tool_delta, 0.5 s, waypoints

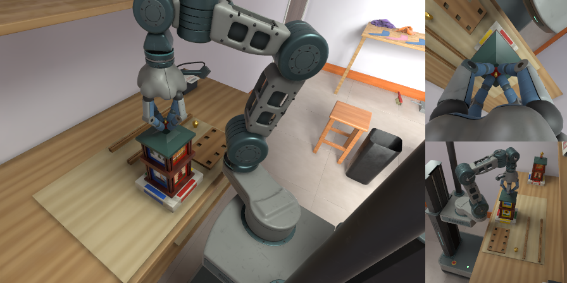R -94 373 462, 0 100 0, -55 0 -84, 16, tips 0 -18 157, 18 0 157, 0 17 157, -18 0 157. Base. Camera 655, 5 68 73, 100 -8 0

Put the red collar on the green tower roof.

R500500500500500500507t500495500i505500500m500504500r495500500 B500500500
